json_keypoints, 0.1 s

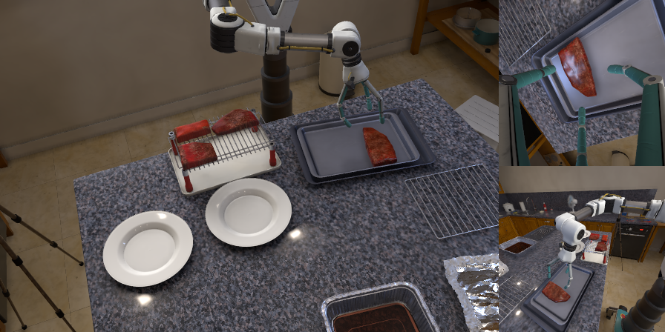R 521 208 128, 26 23 -94, -79 -51 -35, 111, tips 0 -62 200, 53 31 199, -53 31 200. Base. Camera 1710 -300 1258, -68 6 -73, 16 98 -7
{"arm": {"points": [489.9, 180.0, 240.8, 572.7, 241.0, 150.9, 469.5, 174.9, 105.8], "thumb": [0.0, -62.2, 199.6], "index": [53.3, 30.6, 199.5], "middle": [-53.3, 30.7, 199.7]}, "base": [0.0, 0.0, 0.000]}

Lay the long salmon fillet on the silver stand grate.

{"arm": {"points": [504.9, 187.6, 230.3, 581.4, 261.9, 137.0, 475.6, 163.7, 93.7], "thumb": [0.0, -71.9, 199.6], "index": [61.9, 35.4, 199.4], "middle": [-61.8, 35.5, 199.6]}, "base": [0.0, 0.1, 0.000]}
